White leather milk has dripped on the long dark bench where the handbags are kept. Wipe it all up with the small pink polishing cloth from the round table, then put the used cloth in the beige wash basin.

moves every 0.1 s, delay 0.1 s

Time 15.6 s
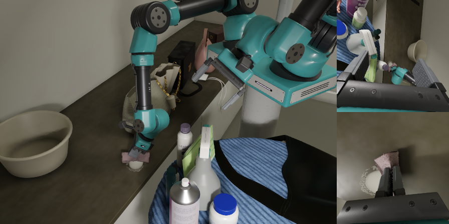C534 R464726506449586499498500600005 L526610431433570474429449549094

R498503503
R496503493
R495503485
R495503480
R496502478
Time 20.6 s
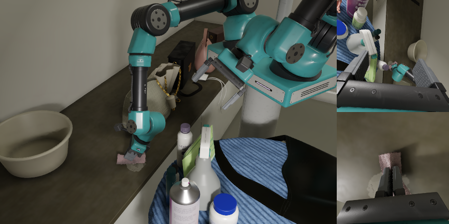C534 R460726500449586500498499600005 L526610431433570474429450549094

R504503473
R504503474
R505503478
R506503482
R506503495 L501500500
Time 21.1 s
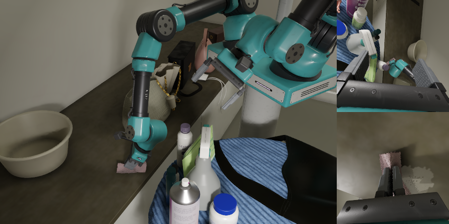C534 R462726487449586500498499600005 L526610431433570474429450549094

R505503508
R505503517 L500500500
R504503521
R503503524
R503503526
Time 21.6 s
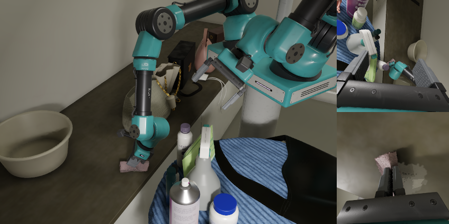C534 R465726493449586499498500600005 L526610431433570474429449549094

R502503526
R501503526
R500503525
R500503524
R499503521
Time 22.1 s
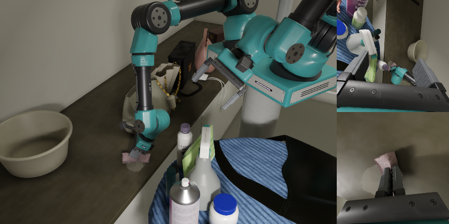C534 R465726505449586499498501600005 L526610431433570474429449549094

R499503518
R500503511
hold
hold
R500497502
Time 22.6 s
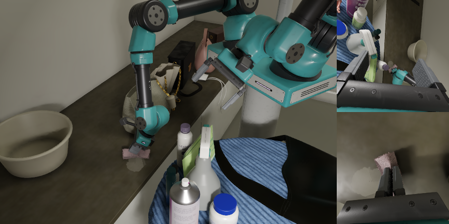C534 R465726511449586499498500600005 L526610431433570474429449549094

R500489502
R499479500
R496470498
R492466496501500499500
R487466494501499499500
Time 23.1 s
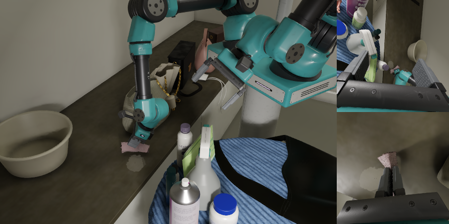C534 R463716511449586499498500600005 L526610431433570474429449549094

R482466493502497499500
R478467492503495498500
R475466490503495498500
R475466489502495498500
R473466489501495498500
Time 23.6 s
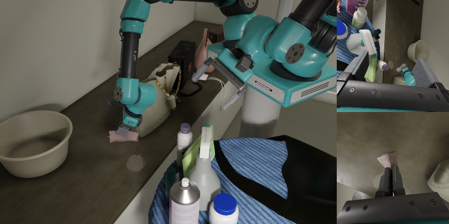C534 R452698506452587500491495599005 L526610431433570474429449549094

R470469491501495498500
R467473493500495499500
R464475495499495499500
R463480496498495499500
R460483498498495499500
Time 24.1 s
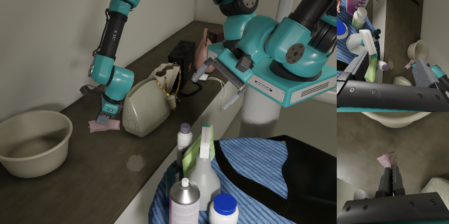C534 R435682502454589496482495598005 L526610431433570474429449549094

R458488500498495500500
R457492502498495501500
R457496503498495501500
R457498504497495501500
R456498505497495502500
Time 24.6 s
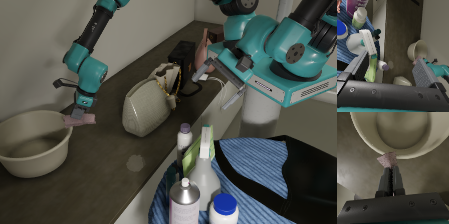C534 R412677503455589489474499596005 L526610431433570474429449549094

R456498504497494504500
R456499504497494505500
R456500504497494506500
R463503503498494506500
R469506503499495506500
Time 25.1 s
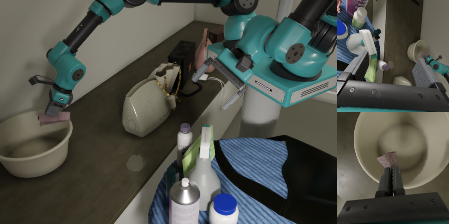C534 R388676505450584480464501593005 L526610431433570474429449549094

R479506502498498506500
R488506500498501506500
R491507500499501505500
R490512501
R487520502
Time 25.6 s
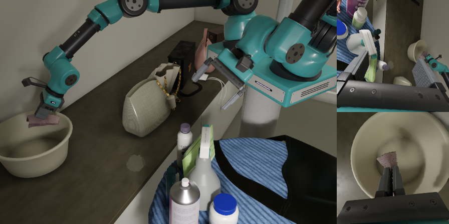C534 R379680506443579477462500593005 L526610431433570474429449549094

R487529500
R491536500
R495538500
R497538499
R498535498
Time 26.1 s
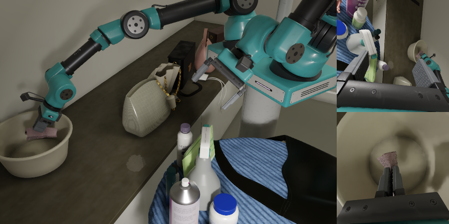C534 R374697506443579477462500593005 L526610431433570474429450549094

R499527500
R499518500
R499508500
hold
R500499500
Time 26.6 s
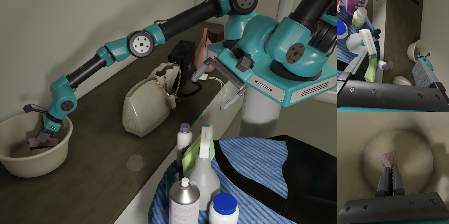C534 R373708506443579477462500593005 L526610431433570474429449549094

hold
hold
hold
hold
hold
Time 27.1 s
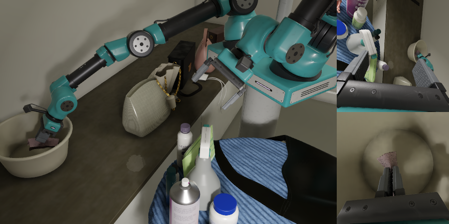C534 R373708506443579477462500593005 L526610431433570474429449549094

hold
hold
hold
R500500500500500500540
R500500500500500500540
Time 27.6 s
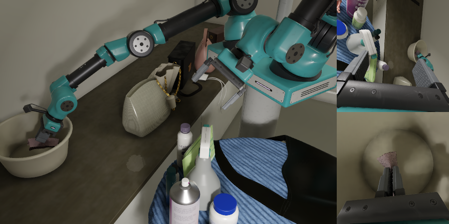C534 R373708506443579477462500593005 L526610431433570474429449549094

R500500500500500500540
R500500500500500500540
R500500500500500500533
hold
hold
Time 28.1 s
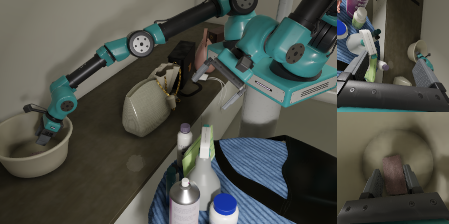C534 R373708506443579477463500593050 L526610431433570474429449549094

hold
R500499500
R500495500500499499500
R500488500500498498500
R501478500500498497500
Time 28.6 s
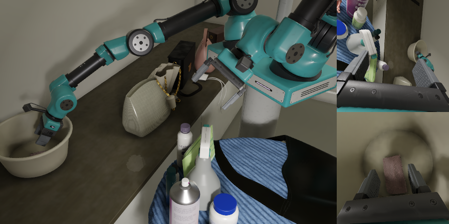C534 R373706506444579477462500592060 L526610431433570474429449549094

R502469500501498497500
R503462500501497497500
R503457501501497497500
R506455503501497497500
R512457505501497496500
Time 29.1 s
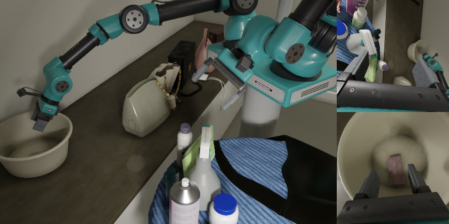C534 R375687506449582475457501590060 L526610431433570474429449549094

R522462511501497494500
R531468516502496492500
R538475519503496491500
R541480520503497491500
R537485519503497492500
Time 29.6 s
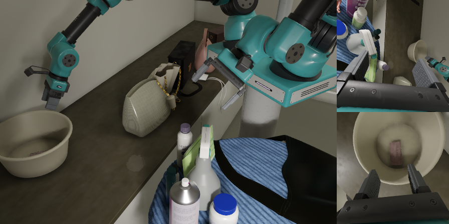C534 R390669514461588475452503588060 L526610431433570474429449549094

R532488516502497493500
R522492511502498495500
R514494508501499497500
R507498504501500498500
hold
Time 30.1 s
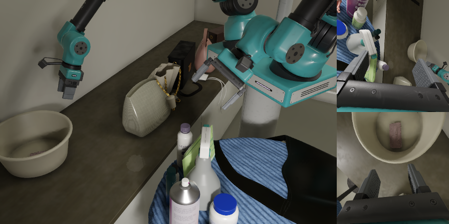C534 R403664520469592477449505586060 L526610431433570474429449549094

hold
hold
hold
hold
hold
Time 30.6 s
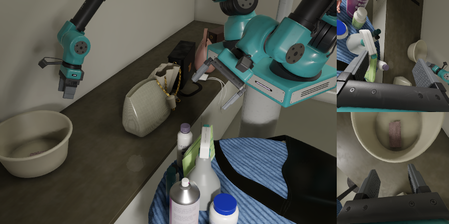C534 R403664520470593477449505586060 L526610431433570474429449549094

hold
hold
hold
hold
hold
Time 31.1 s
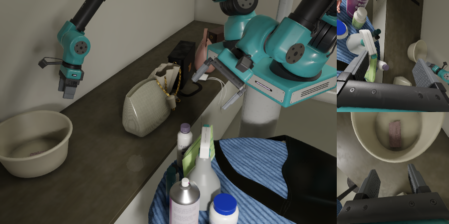C534 R403664520470593477449505586060 L526610431433570474429449549094

hold
hold
hold
hold
hold
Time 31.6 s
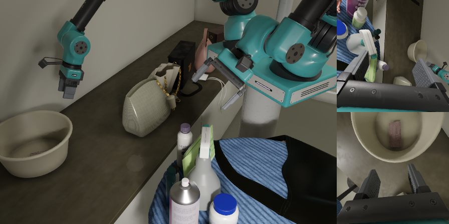C534 R403664520470593477449505586060 L526610431433570474429449549094

done
